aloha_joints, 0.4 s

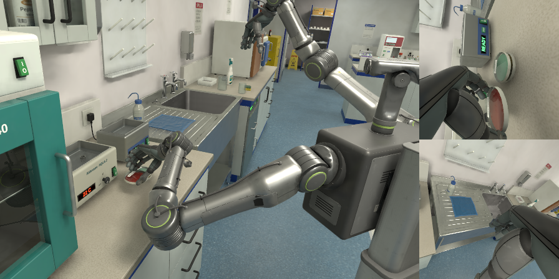R joints 120 4 36 13 -114 29, 709 70 552, 0 0 -100, 100 0 0, 114, tips 18 -13 147, 25 124 148, 5 125 149, -15 125 145, -33 123 122. L joints 13 67 121 25 -87 7, 571 635 80, 8 66 -74, -100 7 -4, 81, tips 19 -5 148, 24 -108 149, 5 -100 149, -15 -99 145, -33 -102 130. Torso joints 665. Camera -488 886 694, 81 -43 -39, -44 -89 7
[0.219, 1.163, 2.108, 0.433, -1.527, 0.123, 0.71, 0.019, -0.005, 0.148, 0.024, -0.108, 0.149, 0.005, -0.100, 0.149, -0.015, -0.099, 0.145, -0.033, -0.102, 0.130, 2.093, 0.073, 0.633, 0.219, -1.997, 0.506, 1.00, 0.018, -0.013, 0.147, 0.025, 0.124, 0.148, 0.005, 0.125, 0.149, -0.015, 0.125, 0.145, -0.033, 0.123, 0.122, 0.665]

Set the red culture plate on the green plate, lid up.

[0.312, 1.075, 1.963, 0.590, -1.274, -0.234, 0.58, 0.019, -0.016, 0.149, 0.023, -0.098, 0.149, 0.005, -0.100, 0.149, -0.015, -0.100, 0.145, -0.033, -0.102, 0.130, 2.093, 0.073, 0.633, 0.219, -1.997, 0.507, 1.00, 0.018, -0.013, 0.147, 0.025, 0.124, 0.148, 0.005, 0.125, 0.149, -0.015, 0.125, 0.145, -0.033, 0.123, 0.122, 0.665]
